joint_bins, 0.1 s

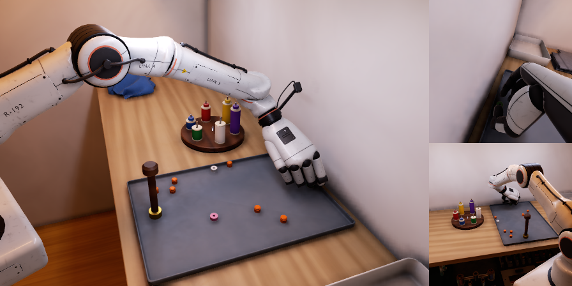R joints 11 61 56 -72 72 118, 818 -320 29, 37 -21 -90, -43 -90 3, 12, tips 25 43 155, 25 91 157, 9 62 105, -14 57 94, -31 55 84. Torso joints 521. Base. Camera 112 -676 603, 58 62 -53, 73 -68 1

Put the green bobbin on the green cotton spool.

128 128 128 128 128 128 23 128 128 128 128 128 128 128 128 128 128 128 128 128 128 128 128 128 128 128
